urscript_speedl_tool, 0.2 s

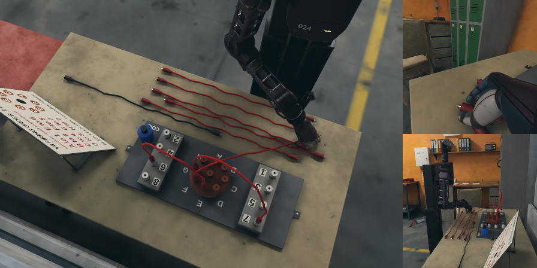R 408 1160 522, 57 81 15, 25 0 -97, 11, tips 13 23 104, 13 55 106, 6 36 62, -8 34 55, -18 33 50. Base. Camera 1178, 0 91 41, 100 1 0

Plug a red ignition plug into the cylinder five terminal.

speedl(in_tool([-0.005, 0.024, 0.010, 0.00, 0.00, 0.00]), a=5)
rq_move(221)
set_thumb([0.000, 0.000, 0.000])
set_index([0.000, 0.000, 0.000])
set_middle([0.000, 0.000, 0.000])
set_ring([0.000, 0.000, 0.000])
set_little([0.000, 0.000, 0.000])
set_base([0.000, 0.000, 0.00])
